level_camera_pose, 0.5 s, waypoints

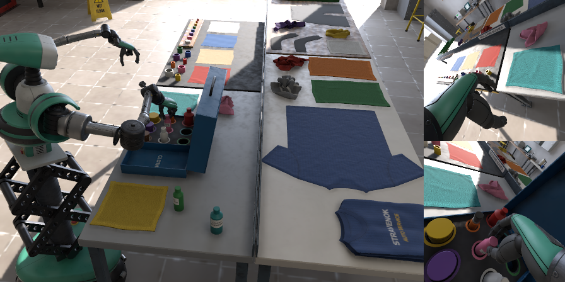R -223 1076 1720, -7 99 10, 79 0 61, 17, tips 14 29 124, 24 61 125, 6 61 125, -10 43 56, -22 41 51. L -459 962 2101, 0 100 0, -86 0 -52, 66, tips 15 -6 125, 23 -88 126, 6 -87 126, -10 -40 66, -22 -39 59. Base. Camera 2002, 0 58 81, 100 0 0
R444769680493599510579500561017t500500500i500500500m500500500r500500500l500500500 L385740775500600500414500448066t500500500i500500500m500500500r500500500l500500500 B500500500

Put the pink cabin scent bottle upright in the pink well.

R444773680493599510579500561002t501514496i498495498m500490495l501500501 L385740775500600500414500448067
